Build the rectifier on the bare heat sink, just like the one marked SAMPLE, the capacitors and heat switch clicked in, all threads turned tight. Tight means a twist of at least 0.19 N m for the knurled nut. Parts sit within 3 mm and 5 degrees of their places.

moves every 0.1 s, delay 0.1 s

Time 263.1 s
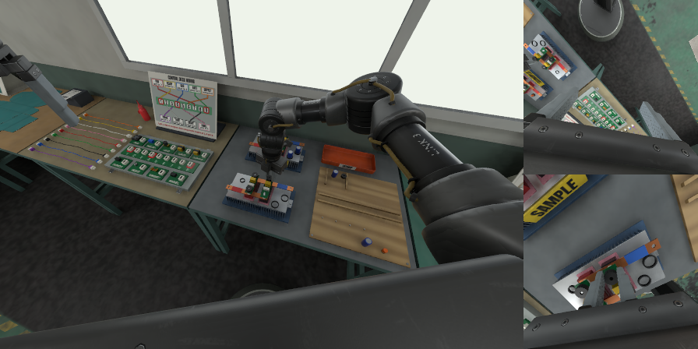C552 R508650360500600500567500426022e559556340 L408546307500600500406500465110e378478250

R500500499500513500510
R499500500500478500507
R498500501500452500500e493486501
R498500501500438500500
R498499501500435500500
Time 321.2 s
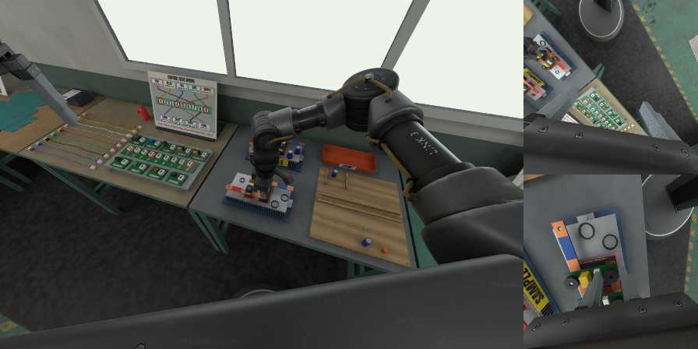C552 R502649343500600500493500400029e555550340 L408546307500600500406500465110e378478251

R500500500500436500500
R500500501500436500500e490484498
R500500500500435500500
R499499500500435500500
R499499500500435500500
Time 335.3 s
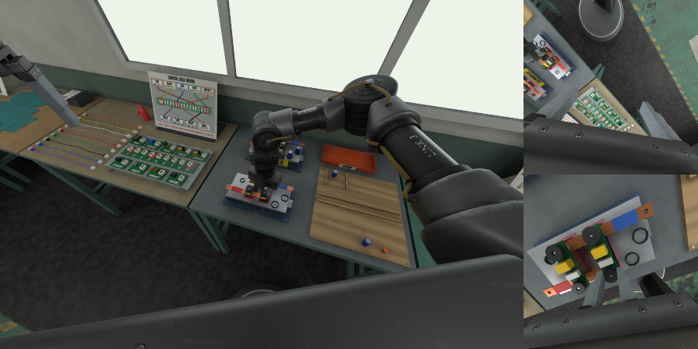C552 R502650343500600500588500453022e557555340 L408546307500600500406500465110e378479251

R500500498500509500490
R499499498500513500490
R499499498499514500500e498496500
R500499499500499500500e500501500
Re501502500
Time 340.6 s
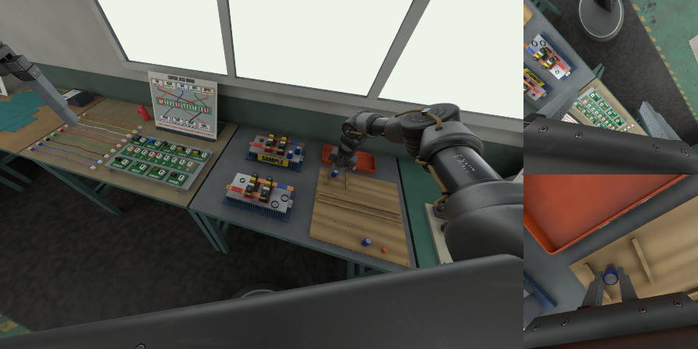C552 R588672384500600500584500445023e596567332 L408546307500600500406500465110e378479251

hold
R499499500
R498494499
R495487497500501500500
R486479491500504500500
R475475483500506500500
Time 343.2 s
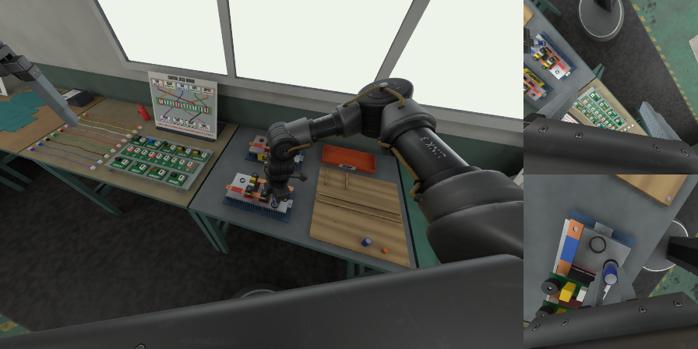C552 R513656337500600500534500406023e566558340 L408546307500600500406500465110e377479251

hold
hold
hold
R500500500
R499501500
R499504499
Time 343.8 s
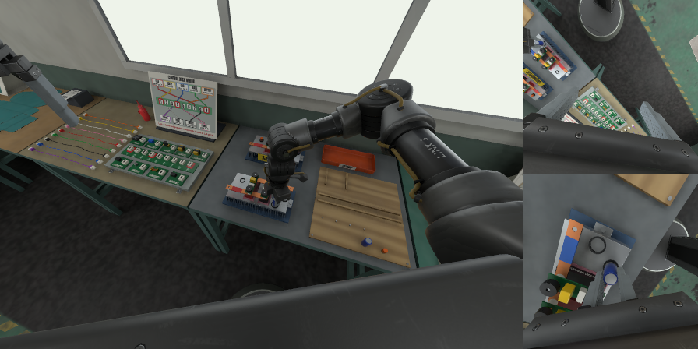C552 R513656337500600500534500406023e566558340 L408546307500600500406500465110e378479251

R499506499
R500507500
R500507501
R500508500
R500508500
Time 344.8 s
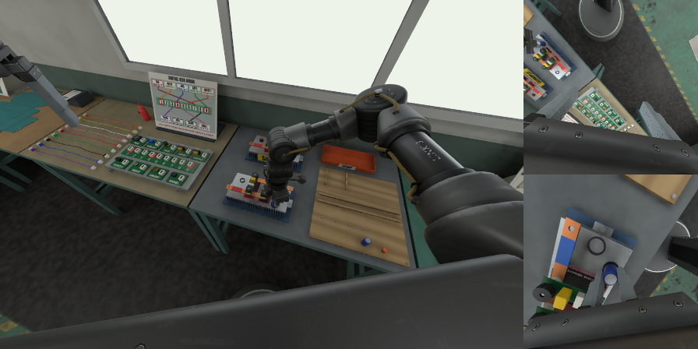C552 R512659338500600500534500406023e565560340 L408546307500600500406500465110e377479252

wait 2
R500505500
R500502500
R500499500
R500497500
hold
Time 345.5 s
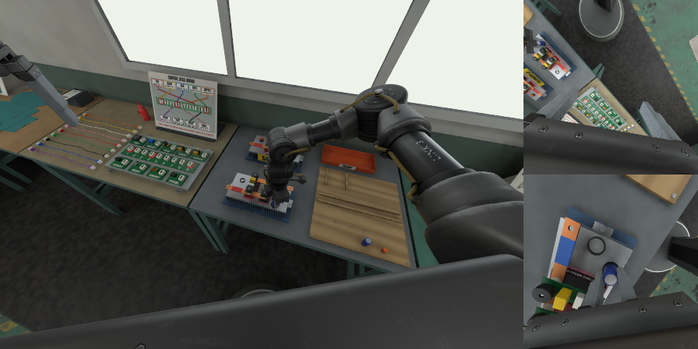C552 R513659337500600500534500406023e566560339 L408546307500600500406500465110e378479251

hold
hold
R500499499
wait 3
R500500500
hold
hold
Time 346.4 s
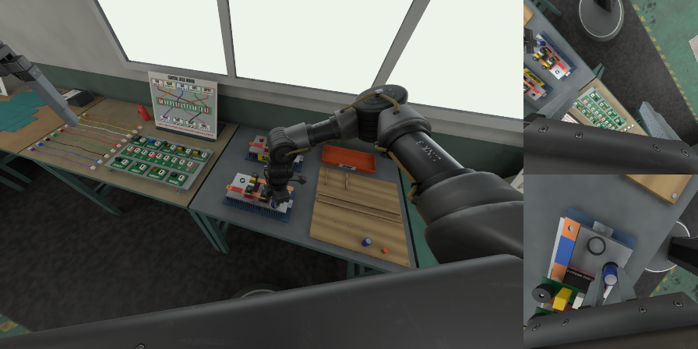C552 R513659337500600500534500406023e566560340 L408546307500600500406500465110e378479251

hold
R500500500500500500510
hold
hold
hold
R500498499
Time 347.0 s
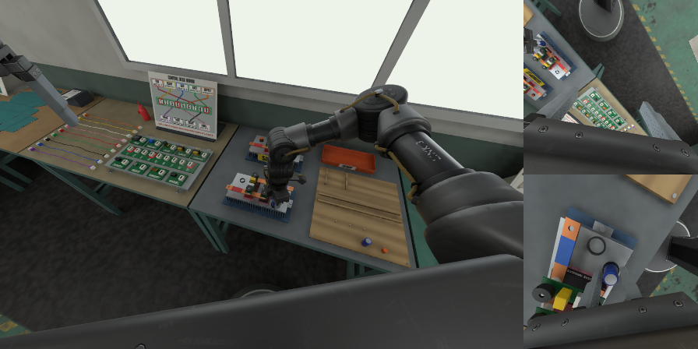C552 R512659337500600500534500406033e566560340 L408546307500600500406500465110e378479251

R500492499
R502484499
R508478497500498500500
R518477493500494500500
R533484487500490500500
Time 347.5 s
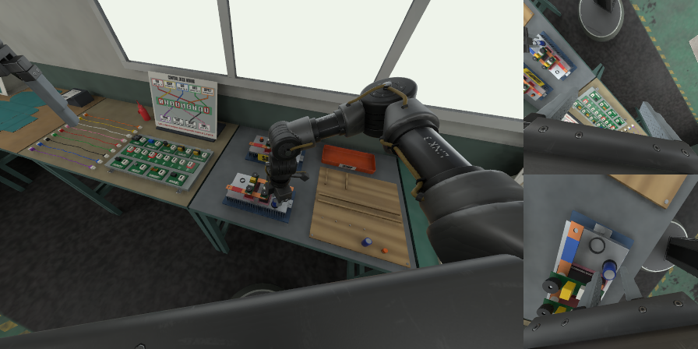C552 R516651336500600500537500407033e570555340 L408546307500600500406500465110e378479251

R545493482499486500500
R552502478499484499500
R553507478500484500503e547500489
R552511478500484500500
R552511479500484500500
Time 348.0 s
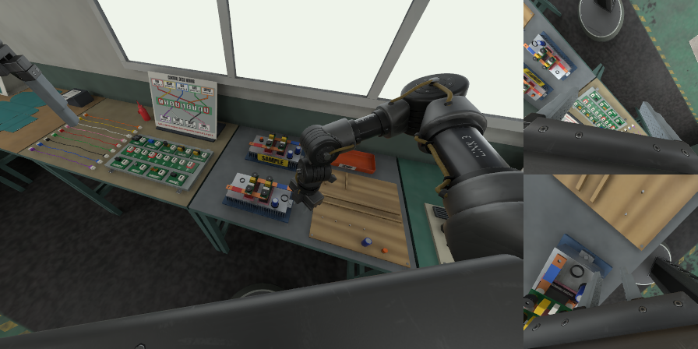C552 R540652326500600500560501420036e592554335 L408546307500600500406500465110e378479251

R551510478500484499500
R553510478500484499500
R553511478500484500500
R553511479500484500500
R552511478500484500500e551504460
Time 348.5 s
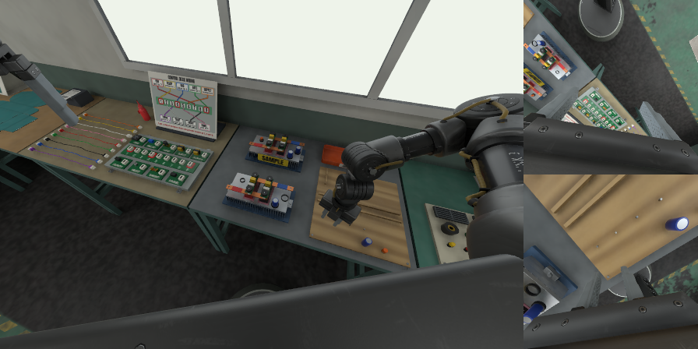C552 R566657315500600500580500439036e619558321 L408546307500600500406500465110e378479251

R552511479500484500500
R551511479500484500500e548507447
R550511479500484499500e546510443
R543511482500486499500
R534510486500489500500
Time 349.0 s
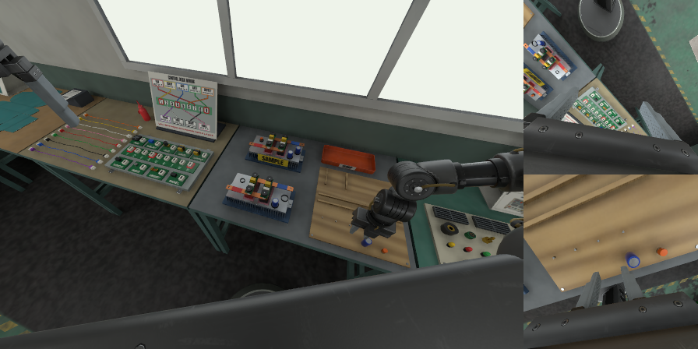C552 R590663305500600500593500463036e642561296 L408546307500600500406500465110e377479251

R522509491500493500500
R512506495500496500500
R505504498
hold
hold
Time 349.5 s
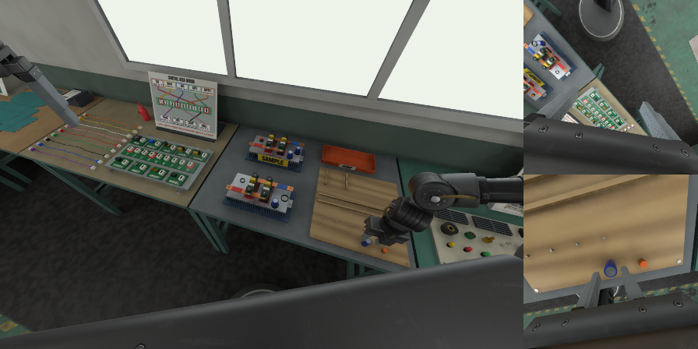C552 R597666302500600500595500470036e647562288 L408546307500600500406500465110e378479251

hold
R500505501
R500511501
R500514501
R500513500
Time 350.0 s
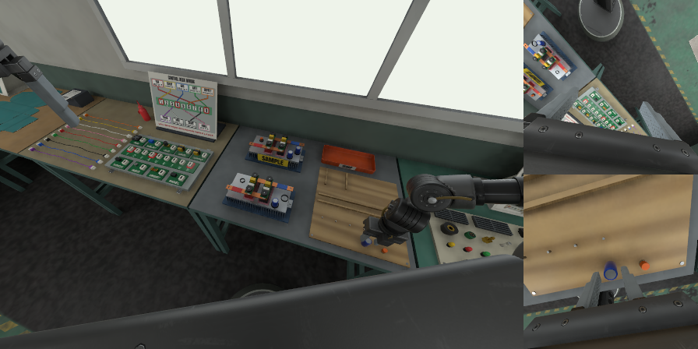C552 R597669302500600500595500470036e646563290 L408546307500600500406500465110e378479251

R500508500
R500504500
R500501500
hold
hold
R500500500500500500464
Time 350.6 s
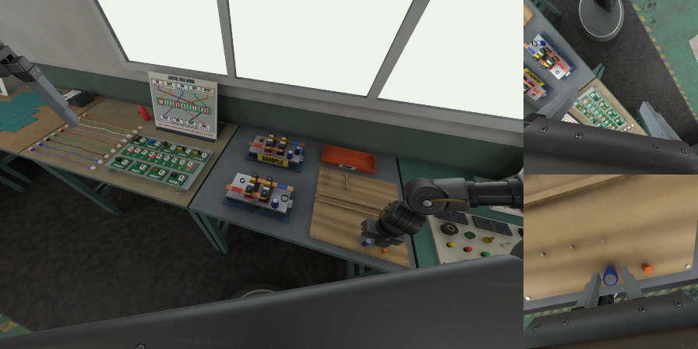C552 R597672302500600500595500469036e645564290 L408546307500600500406500465110e377479251

hold
hold
hold
R499499500
R496496502
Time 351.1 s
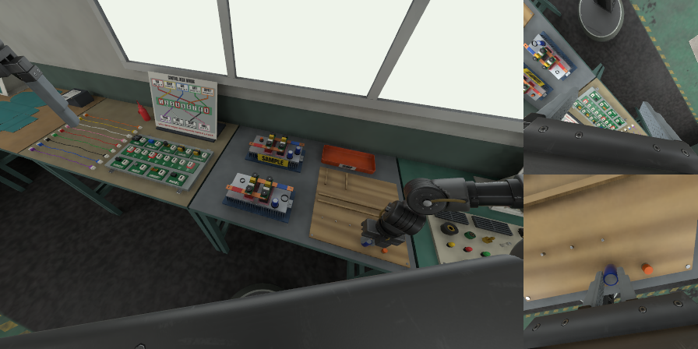C552 R597672302500600500595500469023e645564290 L408546307500600500406500465110e377479251

R491492505
R480489511
R470487517
R459487523e469498546
R454488527e460497551
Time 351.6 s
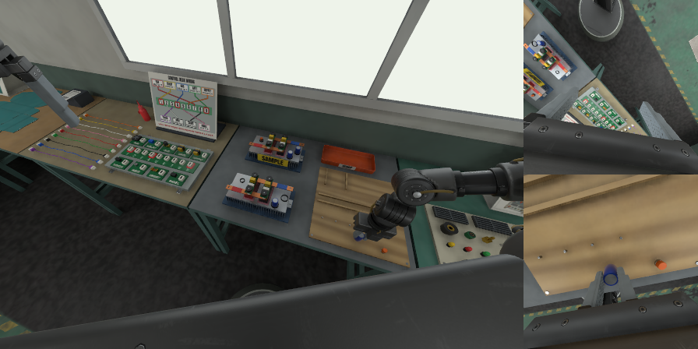C552 R586667309500600500595500469023e638564302 L408546307500600500406500465110e377479251

R451488528e455495551
R452489527
R452489527
R452489527
R452489527
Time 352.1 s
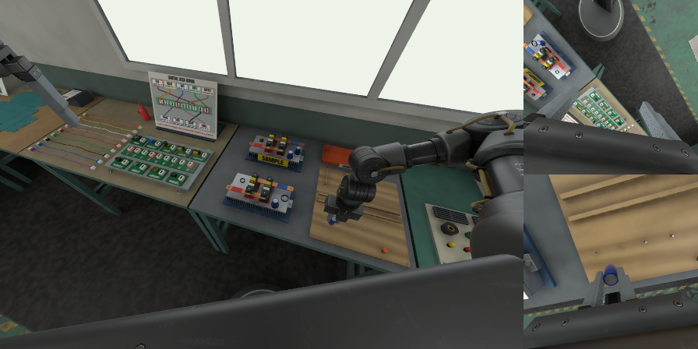C552 R562661322500600500595500469023e615562324 L408546307500600500406500465110e378479251

R451489527
R451490527
R452490527
R452490528e453492518
R454491526e454491515
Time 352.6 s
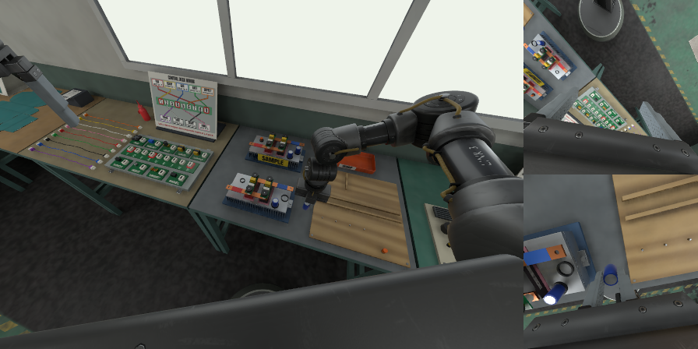C552 R538656336500600500595500469023e592559335 L408546307500600500406500465110e378479251

R459494523
R467498519
R478502513
R488504507
R496503503
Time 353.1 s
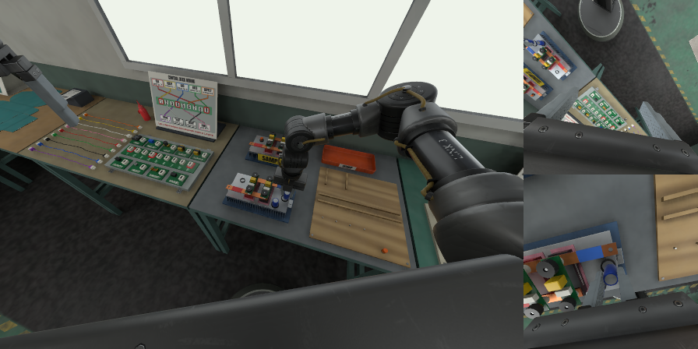C552 R523655344500600500595500469023e577559339 L408546307500600500406500465110e378479251

hold
hold
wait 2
R500501500
R501502500
R501505500
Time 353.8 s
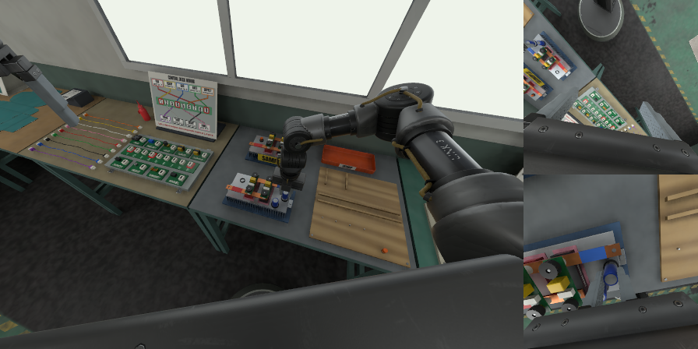C552 R523656345500600500595500469023e576559339 L408546307500600500406500465110e378479251

R501506499
R500507499
R500507500
R500507500
R500508500
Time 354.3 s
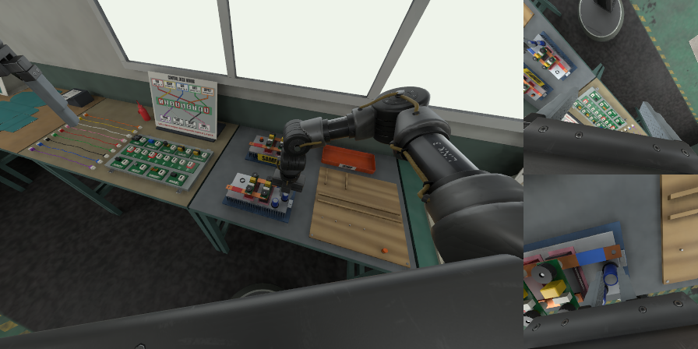C552 R523659345500600500595500469023e576561339 L408546307500600500406500465110e378479251

R500509500
R500510500
R500510500
hold
hold
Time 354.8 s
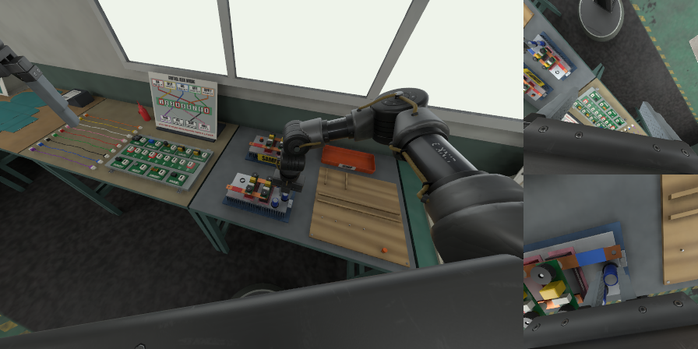C552 R523659345500600501595500469023e576562339 L408546307500600500406500465110e377479252

hold
R500505500
R500502500
R500499500
R500497500
hold
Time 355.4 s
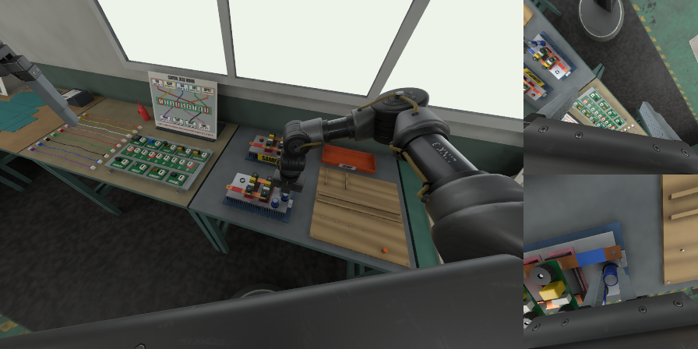C552 R523659344500600500595500469023e576561338 L408546307500600500406500465110e378479251

hold
hold
R500499499
hold
hold
hold
R500500500500500500500
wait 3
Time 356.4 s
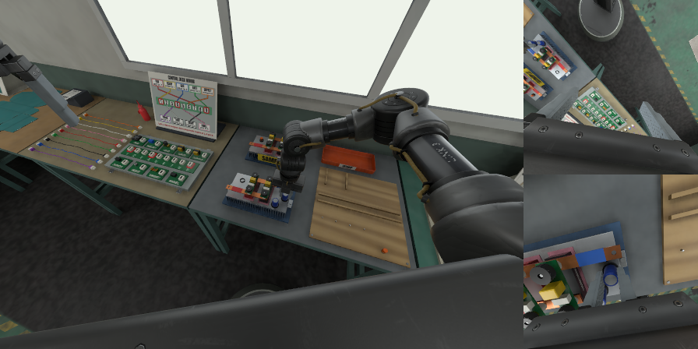C552 R523659345500600500595500469023e576561339 L408546307500600500406500465110e378479251

R500500500500500500510
hold
hold
hold
R500498499
R500492499
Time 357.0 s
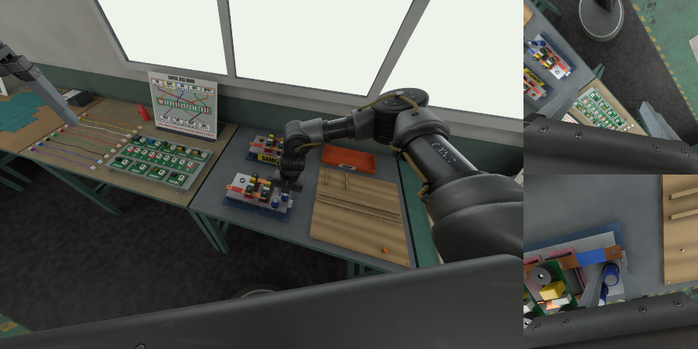C552 R523659345500600500595500469033e576561338 L408546307500600500406500465110e378479251

R502484499
R507477497
R515476492
R528483484
R541493477
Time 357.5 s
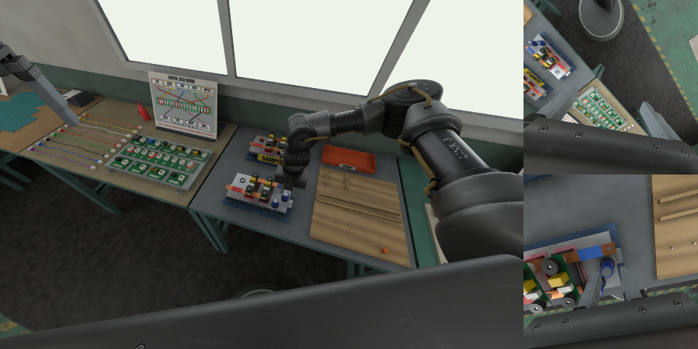C552 R527650342500600501595500469033e584555338 L408546307500600500406500465110e378479251

R548503474
R550508473499500500494
R550511472e548506480
R549512472e547506477
R549513472e548508473
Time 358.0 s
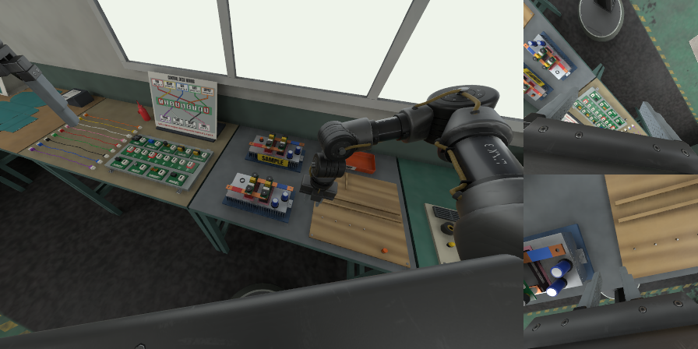C552 R550652329500600500595500469027e607557329 L408546307500600500406500465110e377479251

R549513472e548509469
R549512472e548507465
R550513472e547505461
R550512473
R550513472
